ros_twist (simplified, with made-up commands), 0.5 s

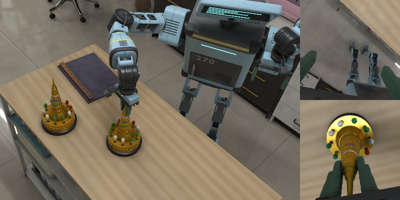R 574 -290 226, 0 0 -100, -53 -85 0, 24. L 364 233 427, 0 0 -100, 0 -100 0, 110. Base. Camera 1525 57 1356, -67 -17 -72, -34 94 9

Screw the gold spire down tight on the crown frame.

right_twist: {linear: {x: 0.001, y: -0.001, z: 0.001}, angular: {x: 0.01, y: -0.01, z: -2.08}}
right_gripper: {position: 0.000}
left_twist: {linear: {x: 0.000, y: 0.000, z: 0.000}, angular: {x: 0.00, y: 0.00, z: 0.00}}
left_gripper: {position: 0.110}
cmd_vel: {linear: {x: 0.000, y: 0.000}, angular: {z: 0.000}}
